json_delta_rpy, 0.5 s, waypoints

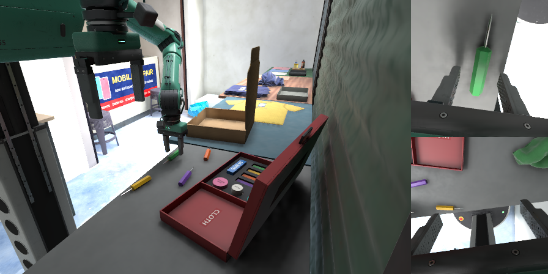R 420 -67 336, 0 0 -100, 0 -100 0, 110. L 307 316 31, 1 1 -100, -100 9 -1, 53. Base. Camera 723 -402 448, -33 85 -40, 93 36 -1

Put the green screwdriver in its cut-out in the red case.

{"right": {"position": {"x": -0.2, "y": 0.1, "z": 0.0}, "rotation": {"roll": 0.1, "pitch": -0.1, "yaw": 0.0}}, "left": {"position": {"x": -0.3, "y": -0.9, "z": -14.1}, "rotation": {"roll": 0.2, "pitch": 0.1, "yaw": 0.0}, "grip": 0.25}}
